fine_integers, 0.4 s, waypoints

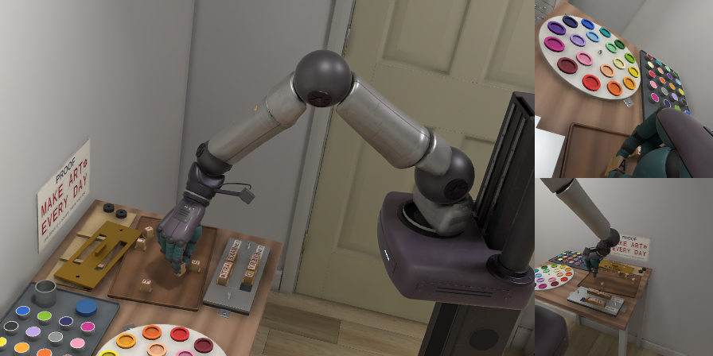R 558 13 63, 1 0 -100, 50 87 0, 5, tips 15 33 124, 15 60 126, 6 44 67, -10 40 59, -21 40 53. Base. Camera 533 1216 1005, -9 -86 -51, -99 2 14
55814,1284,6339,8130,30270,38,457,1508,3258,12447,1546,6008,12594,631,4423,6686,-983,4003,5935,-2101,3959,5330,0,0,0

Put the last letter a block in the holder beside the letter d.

46797,452,6339,19280,24801,21,0,1598,4100,12236,1656,5188,12362,630,4421,6430,-991,4058,5828,-2071,3994,5272,-63,-34,-1
